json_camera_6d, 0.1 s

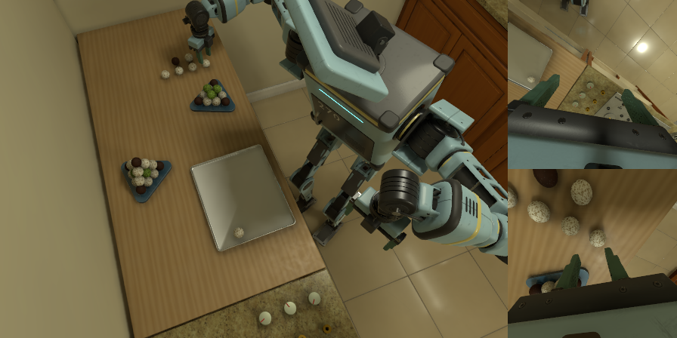R -206 -469 1474, 1 47 88, 53 -75 40, 44. L 278 143 860, 1 47 88, 68 65 -35, 110. Base. Camera 1151, -1 -47 -88
{"right": {"position": [-0.206, -0.469, 1.474], "rotation": [-0.850, -0.463, 0.253, 0.527, -0.751, 0.398], "gripper": 0.044}, "left": {"position": [0.278, 0.143, 0.860], "rotation": [0.737, -0.599, 0.315, 0.676, 0.648, -0.351], "gripper": 0.110}, "base": [0.000, 0.000, 0.000]}

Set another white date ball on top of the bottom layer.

{"right": {"position": [-0.208, -0.479, 1.496], "rotation": [-0.849, -0.465, 0.250, 0.528, -0.752, 0.396], "gripper": 0.044}, "left": {"position": [0.278, 0.143, 0.859], "rotation": [0.736, -0.598, 0.316, 0.676, 0.647, -0.351], "gripper": 0.110}, "base": [0.000, 0.000, 0.000]}
